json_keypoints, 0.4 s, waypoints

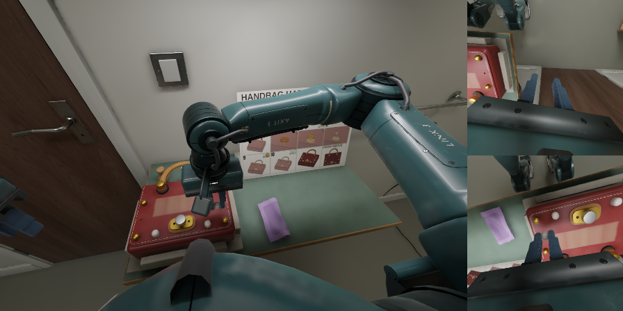R 319 -12 134, -1 -1 -100, -1 100 -1, 14. L 306 350 173, 0 1 -100, 16 99 1, 30. Base. Head -10 43. Camera 111 -15 478, 72 -13 -68, -18 -98 0
{"right": {"points": [319.9, -10.5, 254.2, 319.4, -28.4, 134.4, 319.1, 5.4, 134.1]}, "left": {"points": [306.0, 348.7, 292.8, 310.5, 374.6, 173.1, 302.3, 325.1, 172.6]}, "base": [0.0, 0.0, 0.000], "head": [-0.176, 0.751]}

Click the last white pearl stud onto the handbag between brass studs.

{"right": {"points": [334.4, 153.9, 270.1, 334.2, 143.5, 150.2, 334.0, 163.5, 150.1]}, "left": {"points": [306.0, 348.8, 292.6, 310.4, 374.5, 172.8, 302.3, 325.1, 172.4]}, "base": [-0.1, -0.1, 0.000]}
